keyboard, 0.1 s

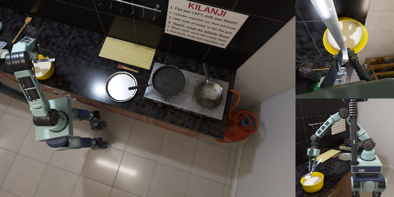R -868 1251 689, -43 90 2, -7 -1 -100, 19. Base. Camera 2244, 0 96 29, 100 0 0

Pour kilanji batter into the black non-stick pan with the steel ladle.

> x19
